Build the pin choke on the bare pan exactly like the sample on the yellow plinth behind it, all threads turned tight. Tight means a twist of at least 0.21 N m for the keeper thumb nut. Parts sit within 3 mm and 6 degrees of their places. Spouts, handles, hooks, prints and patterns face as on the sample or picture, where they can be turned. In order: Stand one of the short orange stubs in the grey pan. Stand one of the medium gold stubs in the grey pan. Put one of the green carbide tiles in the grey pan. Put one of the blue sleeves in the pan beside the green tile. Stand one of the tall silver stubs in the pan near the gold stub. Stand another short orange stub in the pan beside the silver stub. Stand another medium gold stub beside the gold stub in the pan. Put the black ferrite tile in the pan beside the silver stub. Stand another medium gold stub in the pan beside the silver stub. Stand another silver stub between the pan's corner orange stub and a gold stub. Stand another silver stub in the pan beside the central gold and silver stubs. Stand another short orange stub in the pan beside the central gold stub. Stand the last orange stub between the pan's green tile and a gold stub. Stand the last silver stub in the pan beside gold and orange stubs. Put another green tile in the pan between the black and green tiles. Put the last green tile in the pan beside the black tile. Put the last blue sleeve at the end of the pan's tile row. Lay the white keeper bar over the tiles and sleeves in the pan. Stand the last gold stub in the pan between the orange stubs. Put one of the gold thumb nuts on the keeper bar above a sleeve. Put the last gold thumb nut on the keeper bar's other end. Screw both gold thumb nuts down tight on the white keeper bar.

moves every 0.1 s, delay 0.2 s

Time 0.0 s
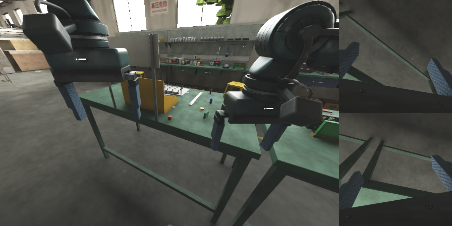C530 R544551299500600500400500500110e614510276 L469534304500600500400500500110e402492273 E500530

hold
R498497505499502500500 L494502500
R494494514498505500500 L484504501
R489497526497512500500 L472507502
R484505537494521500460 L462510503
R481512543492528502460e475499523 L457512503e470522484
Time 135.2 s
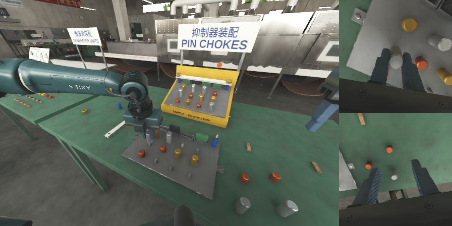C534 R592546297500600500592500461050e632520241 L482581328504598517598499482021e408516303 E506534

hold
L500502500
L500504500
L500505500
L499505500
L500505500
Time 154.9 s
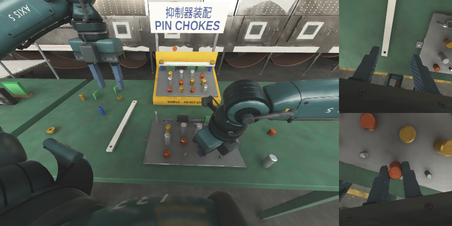C540 R529582300491598516588500547021e603512267 L456544333500600500599500490051e395519305 E523540

R500501500
R501502501
R501504501
R501505501
R500506500
R500506499
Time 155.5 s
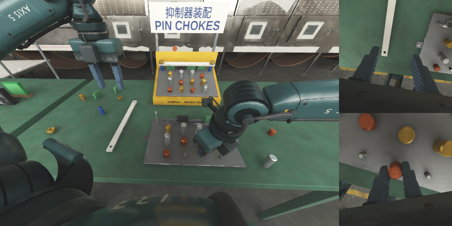C540 R530583301491598516588500547021e603512267 L456544333500600500599500490051e395519305 E523540

R500506500
R500505500
R500505501
R500505500
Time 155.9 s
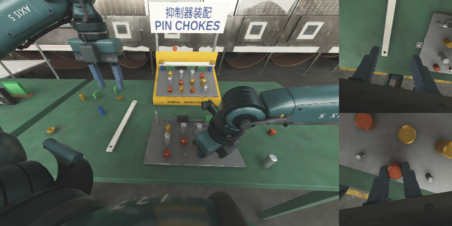C540 R530586300491598516588500547021e603514268 L456544333500600500599500490051e395519305 E523540

R500504500
hold
hold
R500500500500500500511
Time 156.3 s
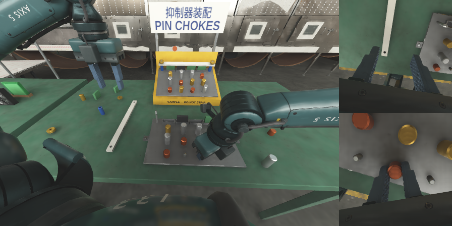C540 R529588300491598516588500547021e603514268 L456544333500600500599500490051e395519305 E523540

hold
hold
hold
hold
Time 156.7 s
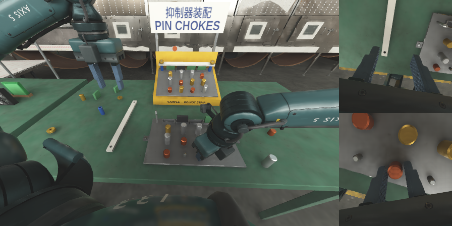C540 R529588300491598516588500547032e603514268 L456544333500600500599500490051e395519305 E523540

R500492500
R501480501
R511472504500502500500
R524470508500505500500
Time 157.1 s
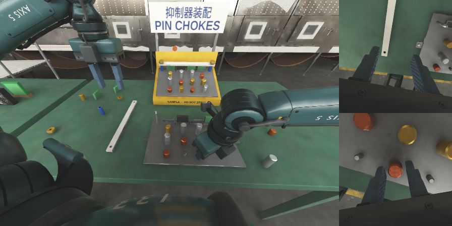C540 R530584301491598516588500547032e603513267 L456544333500600500599500490051e395519305 E523540

R536478513500507500500e521494476
R546489516500508500512e523501475
R550497517499510500500e523507476
R550501517499511500500
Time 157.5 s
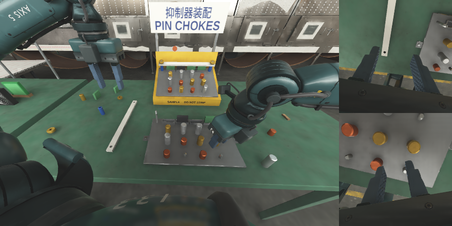C540 R545574306493598517592500539033e612511257 L456544333500600500599500490051e395519305 E523540

R551502517500511499500
R551502517500511499500
R551502517500511500500
R551502518500511500500
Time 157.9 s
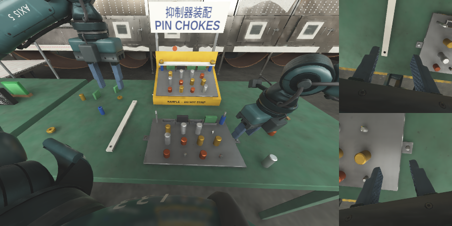C540 R570575314496598517598501520044e620515249 L456544333500600500599500490051e395519305 E523540

R550502517500511499500
R550503517500511499500e505504493
R549505517500509499500e504504495
R547506516501508499500
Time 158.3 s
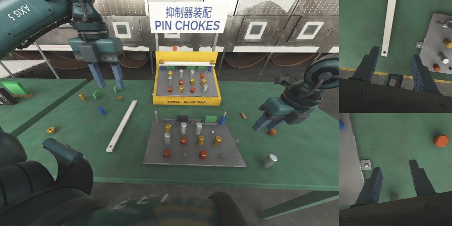C540 R590576321498599517600501506044e624519244 L456544333500600500599500490051e395519305 E523540

R536510512500506499500
R521513507
R509510504
R503504501501501500500
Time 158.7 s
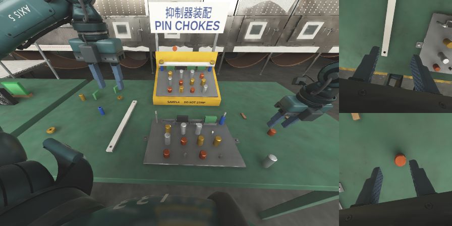C540 R606581326500599517600500497044e625522244 L456544333500600500599500490051e395519305 E523540

hold
hold
R499510500500499500492
R498520500
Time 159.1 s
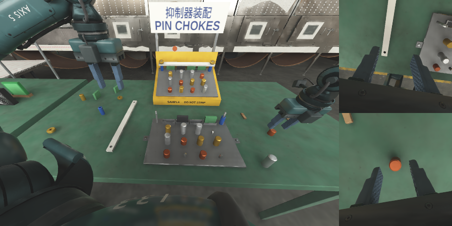C540 R606581326500598518600501496044e625523244 L456544333500600500599500490051e395519305 E523540

R499521500
R500515500
R499508500
hold
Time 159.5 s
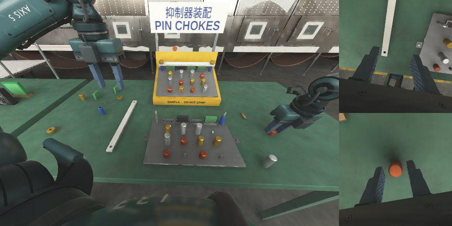C540 R606589326500598517600501497036e625526245 L456544333500600500599500490051e395519305 E523540

hold
R500500500500500500464
hold
hold
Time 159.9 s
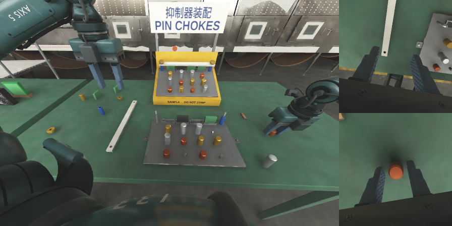C540 R605590326500598518600501497034e625526245 L456544333500600500599500490051e395519305 E523540

hold
hold
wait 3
R496491500
R488482500
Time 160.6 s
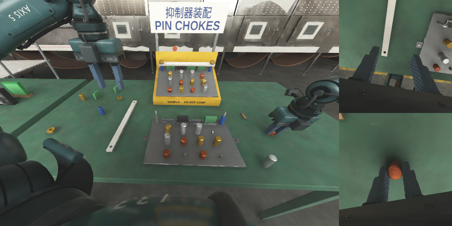C540 R605590326500598518600501497021e625526245 L456544333500600500599500490051e395519305 E523540

R473481500
R459486500e490486512
R451489500e487486516
R449492500e485488518
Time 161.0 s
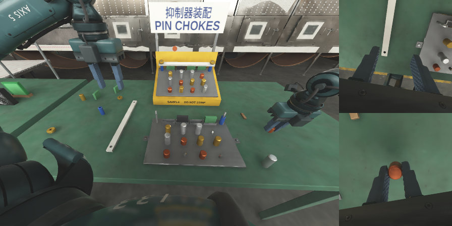C540 R597584326500598518600501497021e623522248 L456544334500600500599500490051e394519305 E523540

R449494499
R448495499
R448495500500501501500
R450496500
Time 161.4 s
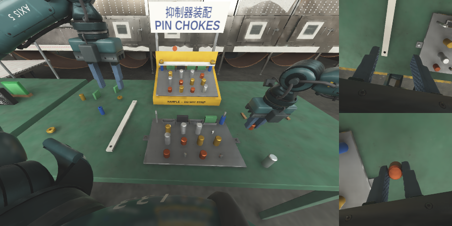C540 R574580326500598517600500497021e616517256 L456544333500600500599500490051e395519305 E523540

R451498499
R455500499
R468506500e481496516
R482510500
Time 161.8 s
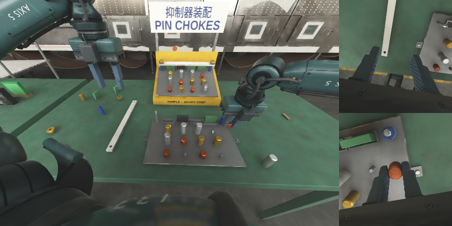C540 R552579326500598517600501496021e605514266 L456544333500600500599500490051e395519305 E523540

R493507500
hold
R500501500
hold
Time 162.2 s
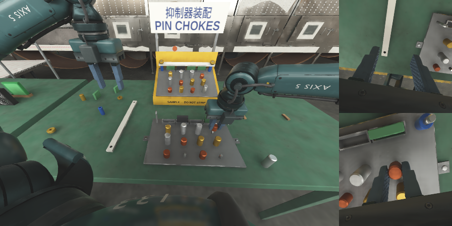C540 R545582326500598517600501496021e602514269 L456544333500600500599500490051e394520305 E523540

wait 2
R501500500
R501502501
R501504501
R500505500
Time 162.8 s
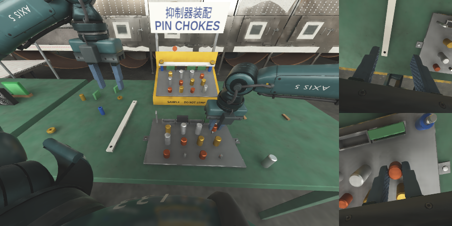C540 R545582326500598517600501496021e602515269 L456544333500600500599500490051e395519305 E523540

R500505499
R500505500
R500505500
R500506500
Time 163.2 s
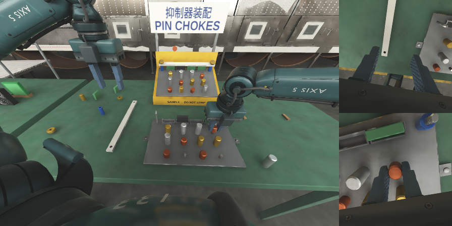C540 R545585326499598517600501496021e602516269 L456544333500600500599500490051e395520305 E523540

R500506500
R500505500
R500504500
hold
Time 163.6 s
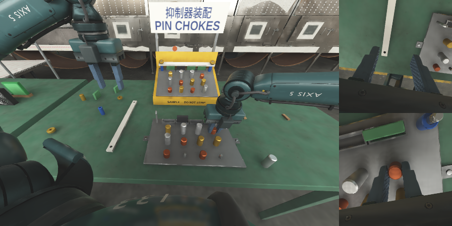C540 R545587326499598517600501496021e602517270 L456544333500600500599500490051e395519305 E523540

hold
R500500500500500500511
hold
hold
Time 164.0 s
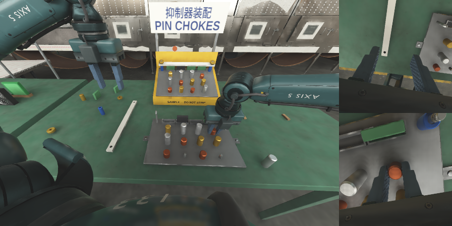C540 R545588326500598517600501496022e602517270 L456544333500600500599500490051e395520305 E523540

hold
hold
R500492500
R501481500
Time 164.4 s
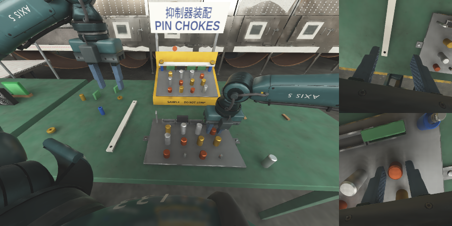C540 R545588326500598517600501496032e602517270 L456544333500600500599500490051e395519305 E523540

R509475492499500500500
R522474480497500500512
R532480471495499500500
R536487467494499500500
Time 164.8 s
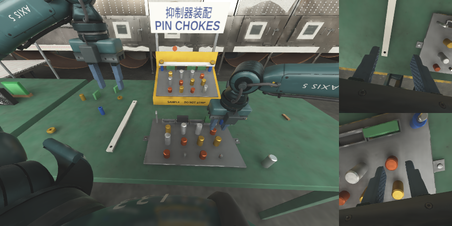C540 R550578322500599515600501496036e607513264 L456544333500600500599500490051e395519305 E523540

R538491465493500500500
R539493464493500500500e525500463
R538496464493500500500
R536498466494500499500
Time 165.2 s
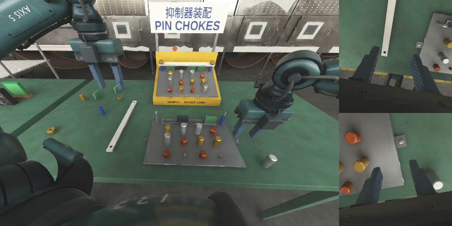C540 R567573307499600507600501497044e619513249 L456544333500600500599500490051e394520305 E523540

R528504474496500499500
R518510484
R509509492498500500500
hold
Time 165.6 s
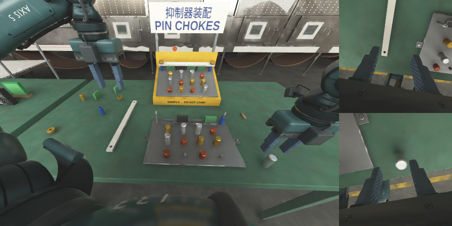C540 R579575295500600501600500497044e626516236 L456544333500600500599500490051e394519305 E523540

hold
R499508500500500500492
R500515500
R500518500
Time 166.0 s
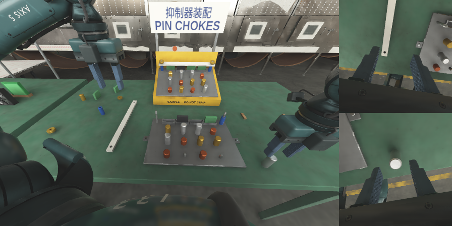C540 R580577295500600500600500497040e627517236 L456544333500600500599500490051e395519305 E523540

R500518500
R500514500
R500510500
R500505500
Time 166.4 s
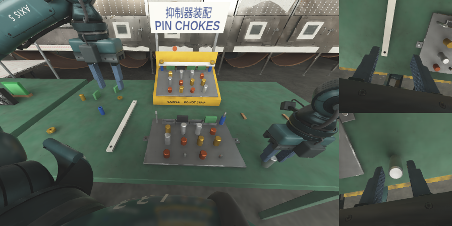C540 R580584295500600500600500497036e627520237 L456544333500600500599500490051e395519305 E523540

hold
hold
R500500500500500500464
hold
hold
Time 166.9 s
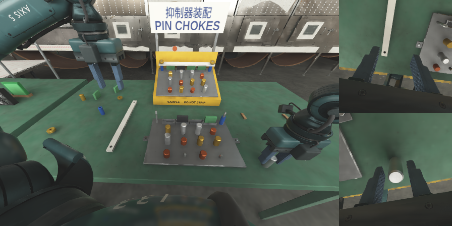C540 R580586295500600500600500497036e627521237 L456544333500600500599500490051e395519305 E523540

hold
hold
hold
hold
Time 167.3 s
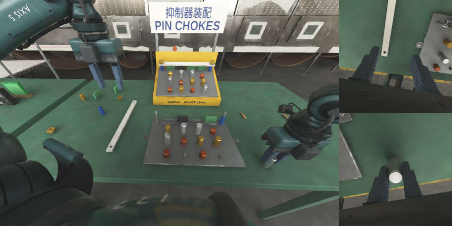C540 R580586295500600500600500497021e627521237 L456544333500600500599500490051e395519305 E523540

hold
R496491501e497492501
R489482502
R475480504
R463483506
R455487508
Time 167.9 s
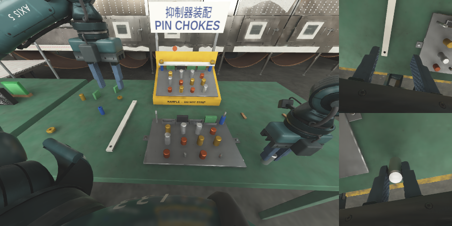C540 R574580295500600500600500497021e625516241 L456544334500600500599500490051e395519305 E523540

R452490508
R452494507e473485531
R457498506501500501500
R470505505
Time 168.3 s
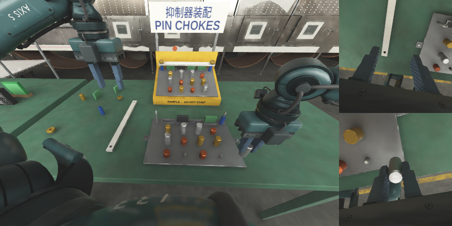C540 R553575299500600500600500497021e614510255 L456544333500600500599500490051e395519305 E523540

R483510503
R493508501
hold
hold
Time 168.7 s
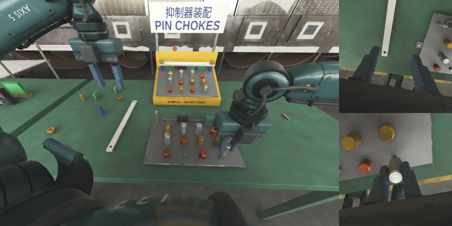C540 R544578300499600500600501497021e608510261 L456544333500600500599500490051e395519305 E523540

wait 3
R501501500
R501502500
R501504500
R500505500
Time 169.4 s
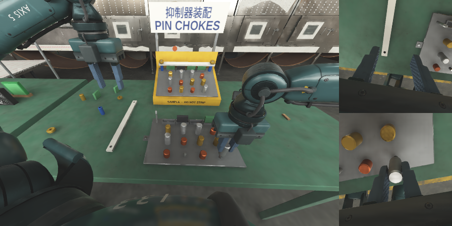C540 R545578300499600500600501497021e608510261 L456544333500600500599500490051e395519305 E523540

R500505500
R500505500
R500506500
R500507501
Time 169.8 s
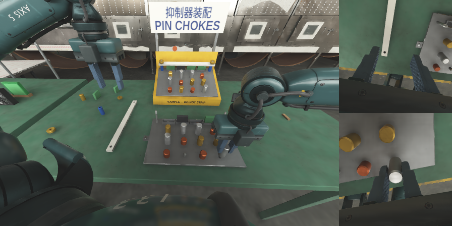C540 R545580300499600500600501497021e608511262 L456544334500600500599500490051e395519305 E523540

R500506501
R500505501
hold
hold
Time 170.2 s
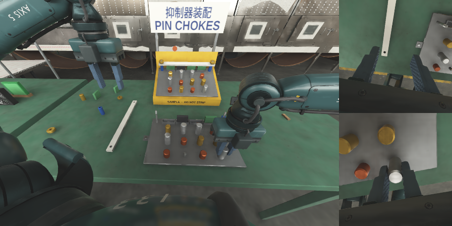C540 R544583300499600500600501497021e608512263 L456544333500600500599500490051e395519305 E523540

R501500500500500500511 L495496510501500500500
R501498500 L490494521502501500500
R500489501 L484502533504501499500
R501478500 L480512543507502499483
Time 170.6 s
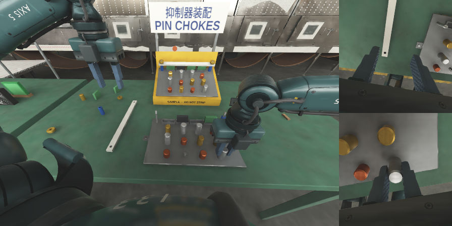C540 R545583300499600500600501497027e608512262 L455543337500600501599500489051e395519306 E523540

R506467497500503500500 L477517548509503499500
R515462493500505500500 L477519549509503499500
R526465487500508500500 L477520549510503498500
R535472483500511500518 L477520550511503498500
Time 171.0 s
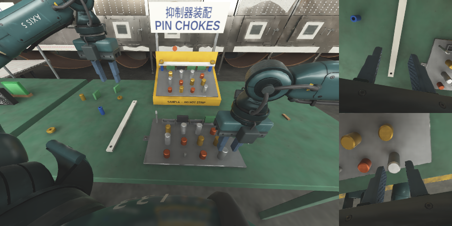C540 R548570299499600500600501493032e611507257 L444549358502599513599500486034e393524305 E523540

R541478480500513499500e523496458 L476520550511503498500
R543482479499513499500e522500457 L477520549511503498500e498505499
R543483479499514500500e521505457 L477520550511503498500
R544483479499514500500 L478519550511503498500
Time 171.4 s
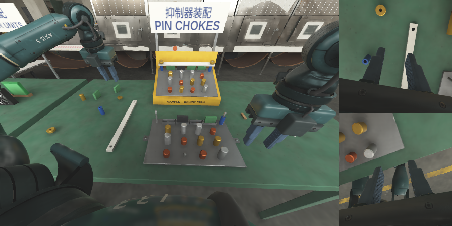C540 R563560291500600501597500478048e620506239 L435557377505597526598500482034e392528305 E523540

R544484479499514499500 L478520549511502498500
R543484479500514499500 L478521549510502498500
R543484480500514499500 L480521547509503498500
R544484480499514499500 L481522543508502498500
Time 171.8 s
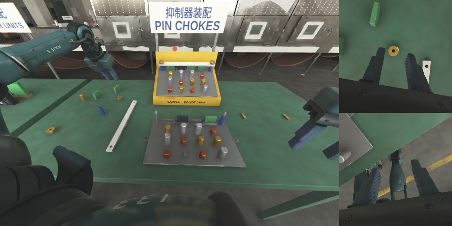C540 R582553282500600501590501457050e628511221 L425566398509591540598500478034e395530309 E523540

R542485480499512499500 L486522530506501498500
R539487482500510500500e503511474 L492520517
R531490486500508500500 L498511508
R521494490499505499500
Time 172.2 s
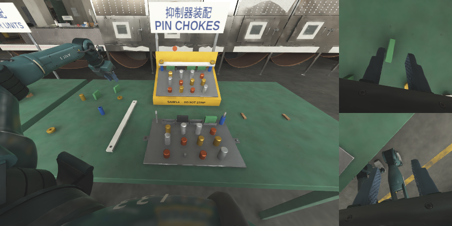C540 R601546273500600501580501441050e630518207 L417575413512587548597500475034e399532314 E523540

R511498495499502499500
hold
hold
hold
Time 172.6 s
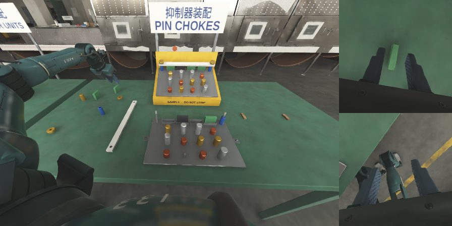C540 R608544269500600500577500436050e631520204 L417577415512587548597500475034e400532314 E523540

L500508500501500500492
L499516500
L499520500
L500520500
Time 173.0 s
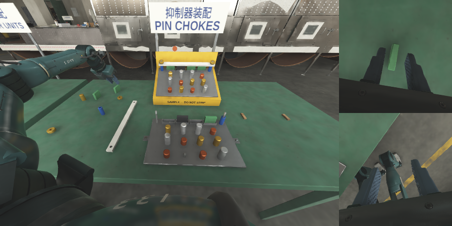C540 R608544269500600500577500436050e631520204 L417580415512586549597500475026e399534314 E523540

L501516500
L500511500
L500506499
hold
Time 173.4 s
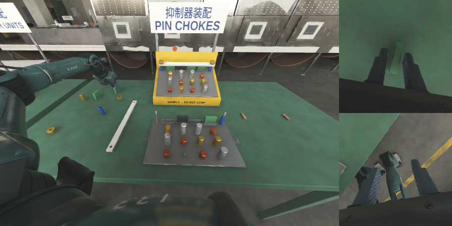C540 R608544269500600500577500436050e631520204 L417587415512586549597500475026e399536314 E523540

hold
L500499500500500500474
hold
hold
hold
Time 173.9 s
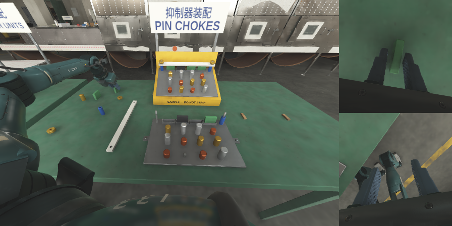C540 R608544269500600500577500436050e631520204 L417588414512586549597500475020e399536314 E523540

hold
hold
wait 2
L505490497500501500500
L512480493500503500500
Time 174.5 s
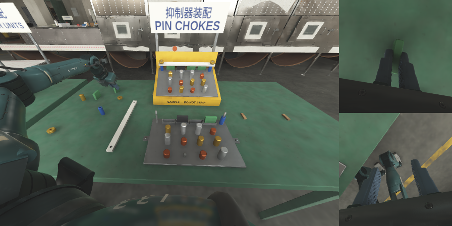C540 R608544269500600500577500436050e631520204 L417588414512586549597500475012e399536314 E523540

L525476484500506500500
L536478476500509500500e491492490
L543482472500512500500
L546485470499513500500
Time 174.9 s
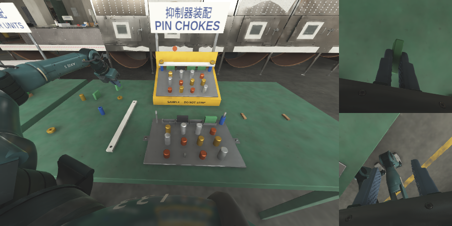C540 R608544269500600500577500436050e631519204 L430577407518586548594500465012e396533311 E523540

L548487470499514500500
L547488471500514499500
L547487470500515499500
L546487470500516500500
